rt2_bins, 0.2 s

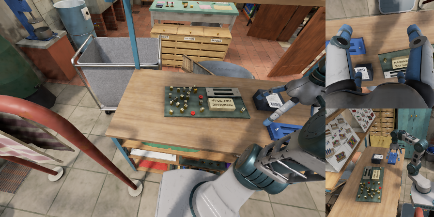R 392 -243 228, 0 0 -100, 77 64 0, 160, tips 0 -93 158, 93 0 158, 0 93 158, -93 0 158. Base. Camera 14 174 651, 60 9 -79, 15 -99 0

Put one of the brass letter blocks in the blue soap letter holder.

0 146 168 123 128 128 127 0 128 128 128 128 128 128 128 128 128 128 128 128 128 128 128
